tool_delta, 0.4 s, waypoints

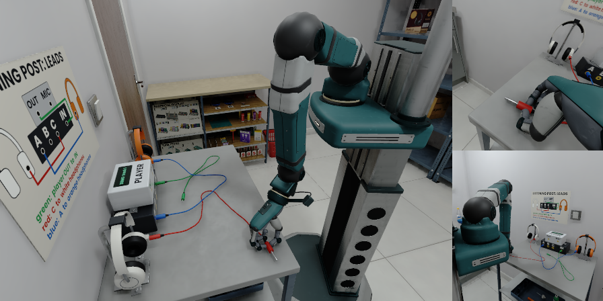R 97 596 432, 12 93 -36, -95 1 -31, 2, tips 19 33 106, 18 57 107, 7 44 70. Base. Camera 594, -2 51 86, 100 4 0

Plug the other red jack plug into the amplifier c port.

R502500494500500500498t500513494i503486492m500500496 B500500500
